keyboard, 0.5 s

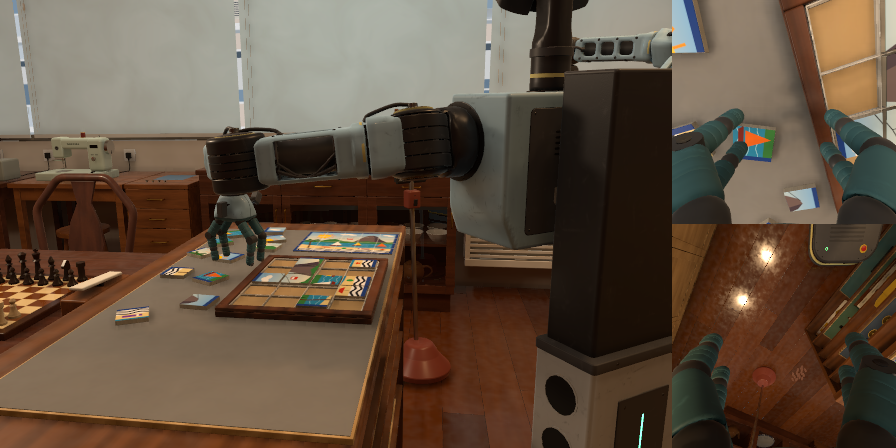R 557 131 1437, 0 100 0, -90 0 -43, 112, tips 19 -66 131, 19 66 131, -19 66 131, -19 -66 131. L -218 336 1186, 1 100 0, 88 -1 -48, 75, tips 19 46 131, 19 -46 131, -19 -46 131, -19 46 131. Base. Camera 397, 0 22 97, 100 2 0

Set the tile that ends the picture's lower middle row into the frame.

L> a34 f4 s10 e4
